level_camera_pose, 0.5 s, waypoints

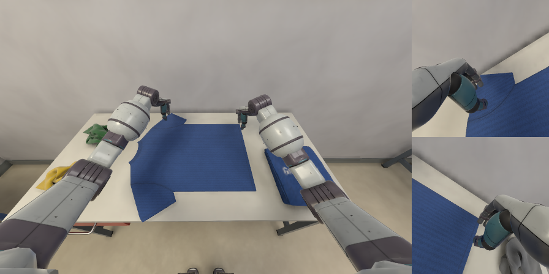R 232 606 659, 0 100 -2, -1 2 100, 38, tips 22 29 153, 30 87 154, 6 88 154. L -273 602 743, 0 100 -1, 1 -1 -100, 39, tips 22 -29 153, 30 -87 154, 6 -88 154. Base. Head 0 48. Camera 1497, 0 74 67, 100 0 0
R558652415500600498499502600038t500500500i500500500m500500500 L432651436500600499501499400039t500500500i500500500m500500500 B500500500 E500500

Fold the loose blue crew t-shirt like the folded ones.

R554661427500600500499500600043t500497500i500502500m500501500 L433660452500600501501501400042t500502500i500498500m500499500
